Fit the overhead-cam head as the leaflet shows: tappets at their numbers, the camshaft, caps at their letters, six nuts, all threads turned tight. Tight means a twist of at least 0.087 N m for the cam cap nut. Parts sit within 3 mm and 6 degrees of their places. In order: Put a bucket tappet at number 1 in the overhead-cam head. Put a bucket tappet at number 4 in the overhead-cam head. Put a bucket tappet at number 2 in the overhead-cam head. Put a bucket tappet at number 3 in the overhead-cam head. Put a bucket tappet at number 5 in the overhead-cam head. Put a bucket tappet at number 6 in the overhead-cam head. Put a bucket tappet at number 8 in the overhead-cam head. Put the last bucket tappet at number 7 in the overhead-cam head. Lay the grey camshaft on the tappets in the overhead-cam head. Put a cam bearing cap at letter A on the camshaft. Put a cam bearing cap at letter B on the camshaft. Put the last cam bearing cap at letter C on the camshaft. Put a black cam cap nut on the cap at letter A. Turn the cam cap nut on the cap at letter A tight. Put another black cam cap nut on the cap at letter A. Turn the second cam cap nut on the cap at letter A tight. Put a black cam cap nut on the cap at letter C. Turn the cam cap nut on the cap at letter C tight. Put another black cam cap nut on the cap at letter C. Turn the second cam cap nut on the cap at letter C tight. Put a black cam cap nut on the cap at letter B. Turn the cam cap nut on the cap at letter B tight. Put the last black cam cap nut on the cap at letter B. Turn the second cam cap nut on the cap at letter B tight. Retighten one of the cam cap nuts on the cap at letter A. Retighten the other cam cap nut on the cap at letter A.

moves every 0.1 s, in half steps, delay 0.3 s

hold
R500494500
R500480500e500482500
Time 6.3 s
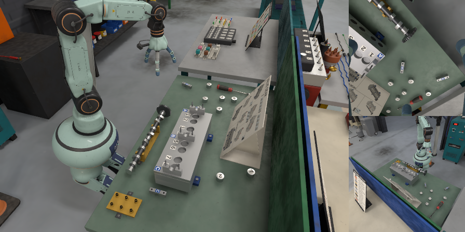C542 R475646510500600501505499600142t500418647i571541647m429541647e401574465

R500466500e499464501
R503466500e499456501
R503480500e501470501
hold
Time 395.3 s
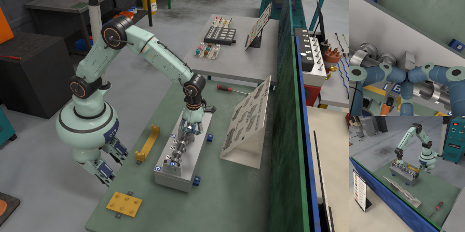C542 R514693440500600501447501416005t500489632i509505632m491505632e443589468

R500498500500612500500t500499500i501501500m499501500
R500498500500570500500t500497500i503502500m497502500
Rt500497500i503502500m497502500
Rt500498499
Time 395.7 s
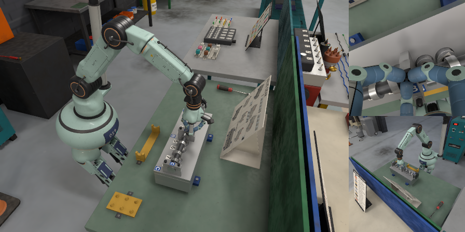C542 R514693440500600501401500487006t500488632i509505632m490505633e443589468

Rm498501500
Rt500499500i501501500
hold
R500500500500492500500
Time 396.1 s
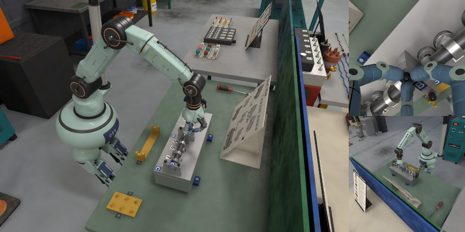C542 R514693440500600501400500508014t500485632i513507632m487508633e443589468

R500500500500450500500
R500500500500406500500i501500500
R500500500500386500500
R500500500500382500500
R500500500500380500500
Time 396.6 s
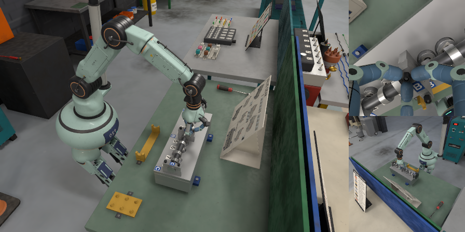C542 R514693440500600501402500483015t500485632i513508632m487508633e443589468

R500500500501382499500
R500500500501380499500
R500500500500380500500
R500500500500380500500
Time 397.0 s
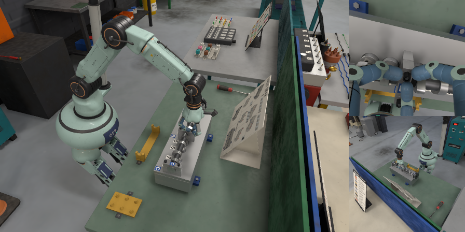C542 R514693440500600500451500413015t500485632i514508632m487508633e443589468

R500500500500380500500
R500500500501382499500
R500500500501384499500
R500500500500382500500
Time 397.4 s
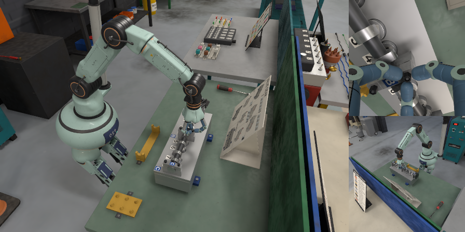C542 R514693440500600500548500412015t500485632i514508632m487508633e443589468

R500500500500380500500
R500500500500382500500
R500500500500382500500
R500500500500382500500
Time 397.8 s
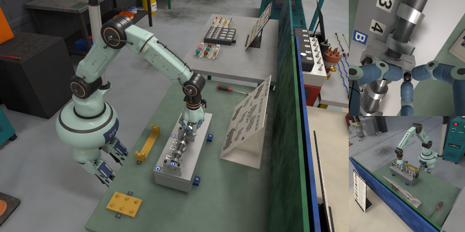C542 R514693441501600501596499470015t500485632i514508632m487508633e443589468

R500500500500380500500
R500500500500382500500
R500500500500382500500
R500500500500382500500
